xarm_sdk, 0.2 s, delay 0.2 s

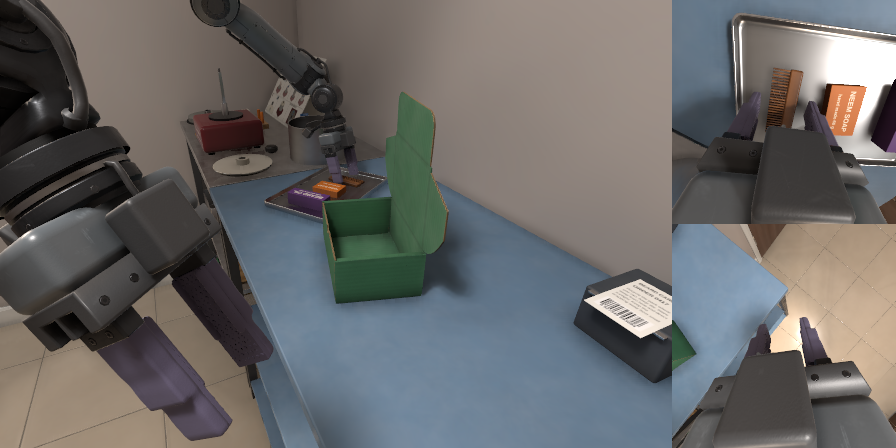R 353 -343 232, 50 -15 -85, -24 -97 3, 44. L 405 510 26, 23 -16 -96, -57 -82 0, 64. Base. Camera 430 -500 425, -5 87 -48, 100 4 -2
right.set_servo_cartesian([352.6, -342.8, 232.5, 177.9, -31.8, -12.9])
right.set_gripper_position(396)
left.set_servo_cartesian([404.9, 509.8, 25.9, -179.9, -16.0, -35.0])
left.set_gripper_position(576)
base.move(0.0, 0.0, 0.0)

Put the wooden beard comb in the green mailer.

right.set_servo_cartesian([352.4, -342.8, 232.4, 177.9, -31.7, -12.9])
left.set_servo_cartesian([405.5, 509.0, 21.8, -179.8, -15.9, -35.0])
left.set_gripper_position(367)
base.move(0.0, 0.1, 0.0)
